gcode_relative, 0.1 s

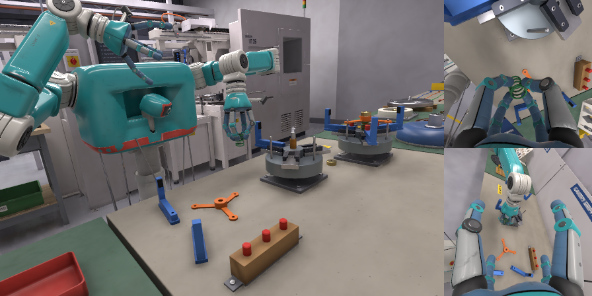R 368 -79 398, 40 79 -46, 85 -51 -15, 126, tips 0 -73 123, 72 0 123, 0 72 123, -72 0 123. L 461 101 155, 17 -15 -97, 92 39 10, 22, tips 0 17 123, 19 0 123, 0 -19 123, -18 0 123. Base. Camera 979 -412 330, -73 62 -27, 66 74 -9

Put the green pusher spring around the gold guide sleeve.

T2 G91 G1 X13.3 Y16.5 Z12.1 A0.6 B0.4 C3.5 S7.5
